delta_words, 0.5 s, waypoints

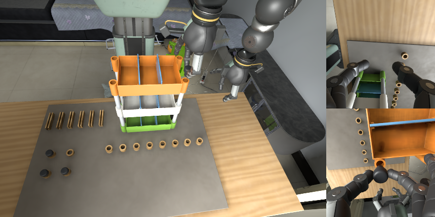R 104 324 369, -1 100 4, -12 -4 99, 19, tips 0 -20 145, 23 77 145, 0 18 146, -23 77 145. L 280 472 415, 0 100 0, 11 0 -99, 38, tips 0 29 145, 23 -103 129, 0 -27 147, -23 -102 129. Base. Camera 1458, 7 82 56, 100 -9 0

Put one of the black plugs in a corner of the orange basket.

R right 1 down 6 tipaway 0 close 15t500511496i500501500m500484494r500500500 L left 2 near 1 tipaway 0 close 1t500500500i500501500m500500500r500500500 B500500500
